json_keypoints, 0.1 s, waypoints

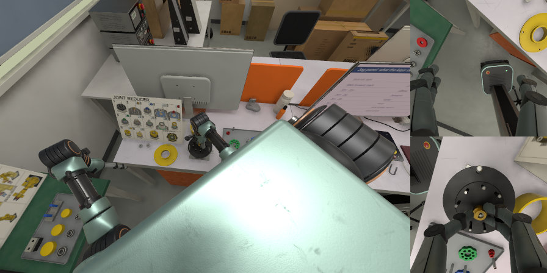R 437 -255 106, 3 0 -100, 97 -22 3, 16, tips 0 -17 145, 12 16 146, -12 16 146. L 501 200 243, 0 0 -100, -16 -99 0, 126, tips 0 75 145, 12 -74 147, -12 -74 147. Base. Camera 107 -40 886, 39 -30 -87, -60 -80 0
{"right": {"points": [432.9, -254.8, 225.6, 419.3, -250.5, 105.1, 454.1, -258.5, 106.2], "thumb": [0.0, -16.7, 145.0], "index": [11.5, 15.8, 146.2], "middle": [-11.5, 16.5, 146.4]}, "left": {"points": [501.7, 199.8, 362.9, 489.7, 127.5, 243.0, 512.9, 271.8, 242.8], "thumb": [0.0, 75.1, 145.4], "index": [11.5, -74.1, 146.5], "middle": [-11.5, -74.1, 146.5]}, "base": [0.0, 0.0, 0.000]}

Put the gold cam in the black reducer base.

{"right": {"points": [432.4, -255.2, 218.4, 425.7, -252.5, 98.1, 446.9, -257.3, 98.8], "thumb": [0.0, -6.1, 141.0], "index": [11.5, 8.6, 144.0], "middle": [-11.5, 7.6, 143.4]}, "left": {"points": [500.2, 199.8, 362.8, 489.9, 127.0, 243.1, 513.5, 271.2, 242.5]}, "base": [0.2, 0.3, 0.000]}
